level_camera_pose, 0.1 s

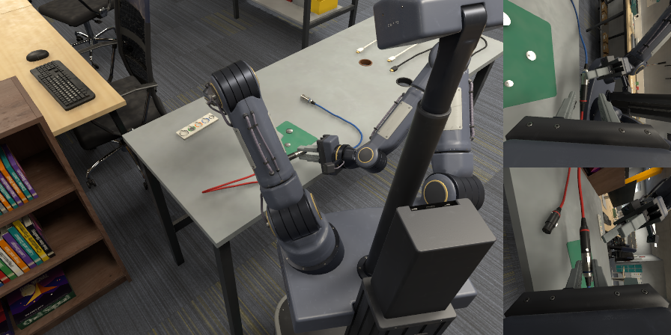R 123 838 867, -76 37 53, -20 -91 35, 18. L 40 791 885, 76 54 -36, 30 -79 -54, 42. Base. Camera 912, -3 72 69, 100 4 0
R531709467424537553480409535018 L510698471576554464530421446042 B500500500

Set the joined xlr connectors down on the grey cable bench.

R531711467426545550477413544000 L507693473571565472537432436042
